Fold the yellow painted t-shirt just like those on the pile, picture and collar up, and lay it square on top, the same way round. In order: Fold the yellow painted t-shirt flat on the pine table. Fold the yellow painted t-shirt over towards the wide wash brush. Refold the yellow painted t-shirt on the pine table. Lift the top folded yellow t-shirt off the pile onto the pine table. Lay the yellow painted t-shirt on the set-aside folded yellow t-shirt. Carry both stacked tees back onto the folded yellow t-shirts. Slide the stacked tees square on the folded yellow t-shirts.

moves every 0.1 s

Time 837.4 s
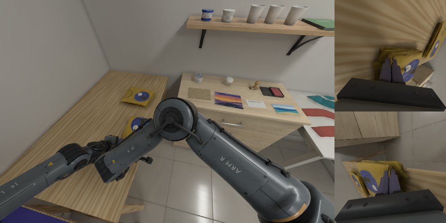C551 R463660318514579560482561423006e505556290 L429660325514579560518438577007e390567225 E470550

hold
R500501500 L500501500
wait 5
R500501499
hold
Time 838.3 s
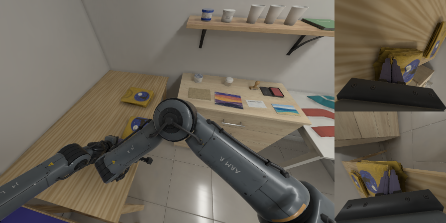C551 R463660317514579560482561423006e504556290 L429660325514579560518438577007e390567225 E470550

hold
R500500499500500500510 L500500500500500500507
R500500499500500500508
hold
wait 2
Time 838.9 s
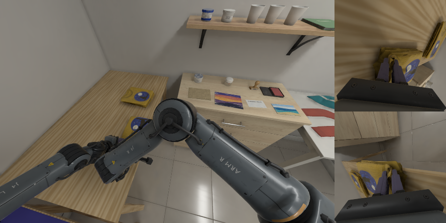C551 R462660317514579560482561423014e504556290 L429660325514579560518438577014e390567225 E470550

L500500500
R500500501500500500508 L500500500500500500508
R500499499 L500500498499500500500
R500499496499500500516 L499499496498500500508
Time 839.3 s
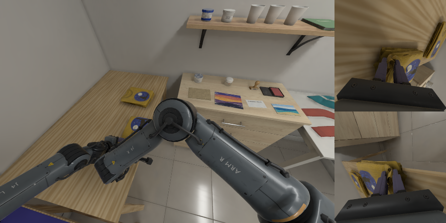C551 R463660317514579560482561423018e504556290 L429660325514579559518439577022e390567225 E470550

R499499494497500500500 L498498495498500501500
R498499494496500501508 L498499494497500501508
R498498494496500501500 L499499494496500501500
R499499494495500501506 L500499493495500501506
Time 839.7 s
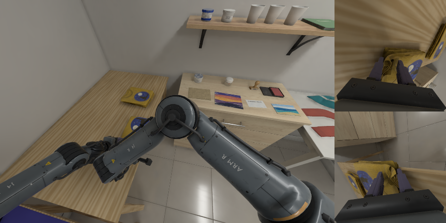C551 R462660314513582556481557420038e506555291 L428660322513582556519443580038e390565225 E470550

R499499493495500501500 L500499493494500501500
R499499494494500501500 L499499494494500501500
R499500494493500501500 L498500494494500501500
R498500494493500502500 L499501494493500502500
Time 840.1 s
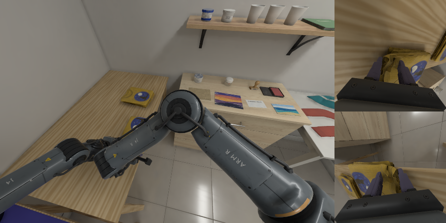C551 R461659311511588547480548415044e509554293 L428659319511587547520451585044e392563226 E470550

R498501494494500502500 L499501494493500502500
R500501495495500501500 L499501495495500501500
R499501496 L499501497497500501500e504496504
R499501498499500500500 Le504495504
